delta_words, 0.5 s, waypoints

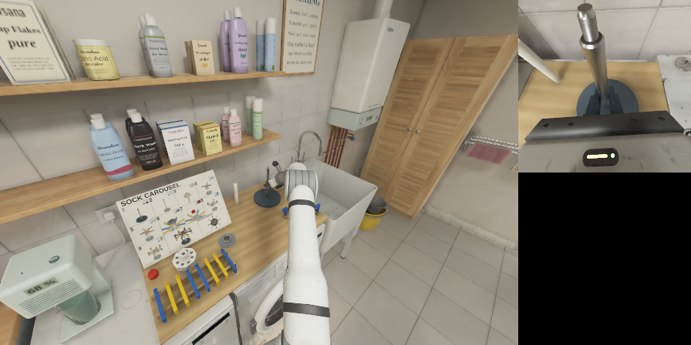R 48 649 915, -52 67 53, 71 0 70, 14. Base. Camera 1658, 0 53 85, 100 0 0

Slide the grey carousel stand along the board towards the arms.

R left 43 up 1 near 201 ccw 1 close 14
